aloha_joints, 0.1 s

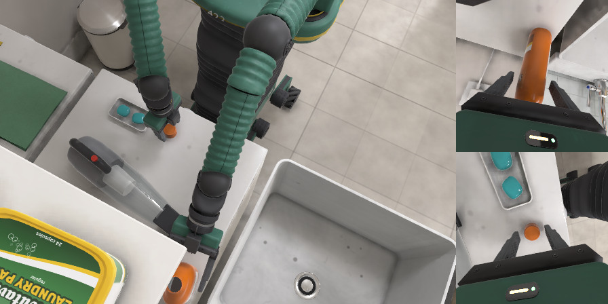R joints -16 54 14 87 -17 41 -52, 508 17 33, 0 0 -100, -100 0 0, 61. L joints 3 67 -6 62 27 -3 -19, 833 295 126, 80 15 -58, -19 98 0, 87. Torso joints 705. Camera 791 372 1065, -29 -15 -95, -52 85 2
[0.044, 1.166, -0.111, 1.078, 0.467, -0.053, -0.324, 0.79, -0.283, 0.945, 0.239, 1.524, -0.300, 0.712, -0.914, 0.56, 0.705]

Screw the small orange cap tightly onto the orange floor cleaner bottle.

[0.024, 1.280, -0.181, 0.900, 0.503, 0.015, -0.299, 0.72, -0.287, 0.970, 0.233, 1.521, -0.306, 0.685, -0.910, 0.53, 0.705]
